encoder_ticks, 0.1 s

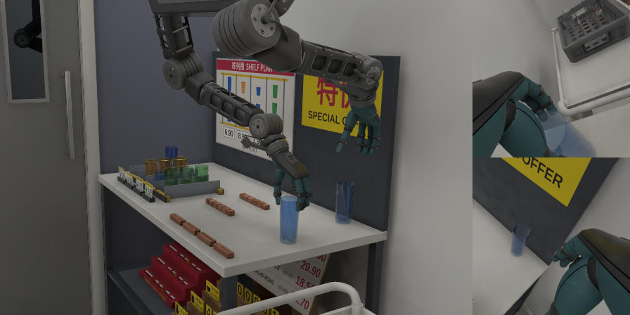R joints -58 2 17 138 32 -54 -11, 194 -284 269, -13 20 -97, 99 -2 -14, 96, tips 15 -12 123, 21 106 124, 4 106 125, -13 107 122. L joints 21 12 -98 85 24 -34 -5, 133 -142 111, 0 0 -100, 7 100 0, 57, tips 15 -10 125, 24 -82 126, 6 -81 126, -10 -40 66. Torso joints 725. Base. Camera -1003 -910 519, 75 63 -20, 65 -76 1
1384,2074,2242,3616,2418,1429,1928,96,15,-12,123,21,106,124,4,106,125,-13,107,122,2290,2183,933,3014,2319,1657,1995,57,15,-10,125,24,-82,126,6,-81,126,-10,-40,66,725,0,0,2048

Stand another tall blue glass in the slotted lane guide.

1384,2074,2242,3616,2418,1430,1928,96,15,-12,123,21,106,124,4,106,125,-13,107,122,2291,2183,933,3015,2319,1657,1995,49,15,-14,125,24,-77,126,6,-76,126,-10,-41,66,725,0,0,2048
